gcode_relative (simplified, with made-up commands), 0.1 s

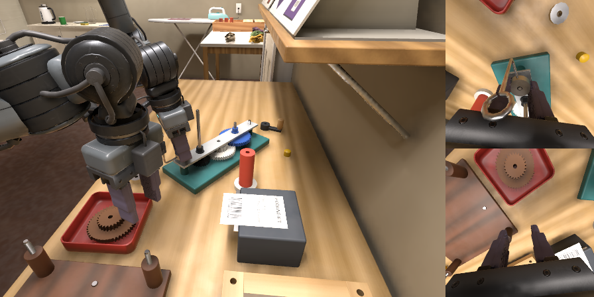R 269 -159 132, 0 0 -100, 38 92 0, 41. L 280 56 88, 15 9 -98, -51 86 0, 33. Base. Camera 422 -420 409, -8 84 -54, 100 9 0

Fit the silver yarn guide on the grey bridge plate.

T2 G91 G1 X0.0 Y-0.1 Z-3.3 A0.0 B0.0 C0.0 S0.0
